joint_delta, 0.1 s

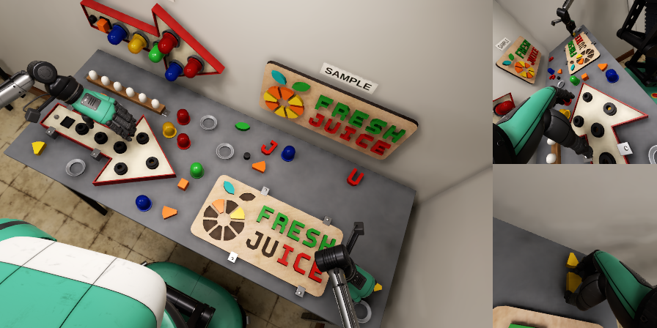R joints 11 67 -26 116 27 -104 135, 385 -443 28, 17 -6 -98, -19 -98 3, 22, tips 15 21 124, 15 72 125, 6 44 69, -10 40 61, -21 39 55. L joints 45 81 -43 98 118 -74 -71, 424 346 146, 1 -1 -100, -17 99 -1, 96, tips 15 12 123, 21 -106 124, 4 -106 125, -13 -107 122, -28 -104 102. Torso joints 286. Base. Camera 158 -150 960, 39 12 -91, 43 -90 7

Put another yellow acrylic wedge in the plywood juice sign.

R494524512537513502482485t501519495i502482496m500500498r500500498l500500498 B500500500
